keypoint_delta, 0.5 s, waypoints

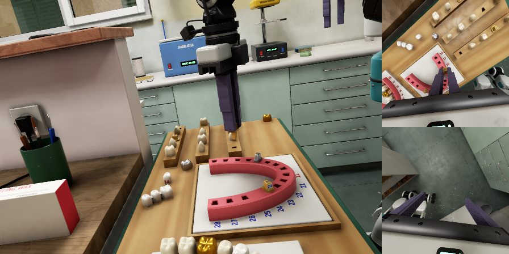R 609 61 1293, 0 100 0, 73 0 69, 128. L 57 194 575, 0 100 1, 55 -1 84, 14. Base. Camera 322, -5 31 95, 99 16 0

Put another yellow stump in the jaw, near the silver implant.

R501500500 L499519483488500489512500507 B500500500
